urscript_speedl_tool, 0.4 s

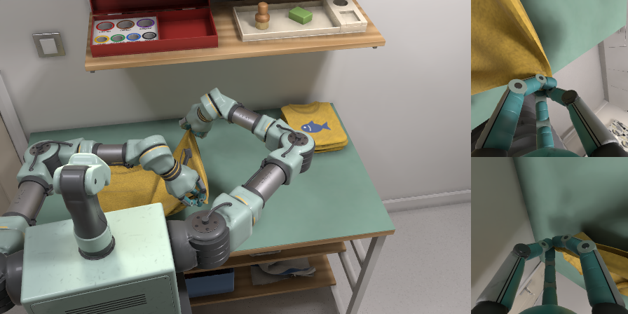R -135 1047 1206, -36 79 50, -38 36 -85, 2, tips 0 -2 146, 11 7 144, -10 7 146. L -86 1048 883, 47 88 7, 84 -47 25, 12, tips 0 -10 141, 9 9 137, 16 -9 141. Base. Camera 1993, 1 70 71, 100 -1 0

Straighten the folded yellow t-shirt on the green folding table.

speedl(in_tool([0.106, -0.030, 0.057, -0.08, 0.24, 0.09]), a=5) # right
rq_move(214) # right
set_thumb([0.000, 0.000, 0.000]) # right
set_index([0.000, 0.000, 0.000]) # right
set_middle([0.000, 0.000, 0.000]) # right
speedl(in_tool([0.013, 0.035, 0.119, -0.08, 0.00, 0.06]), a=5) # left
rq_move(204) # left
set_thumb([0.000, 0.000, 0.000]) # left
set_index([0.000, 0.000, 0.000]) # left
set_middle([0.000, 0.000, 0.000]) # left
set_base([0.000, 0.000, 0.000])
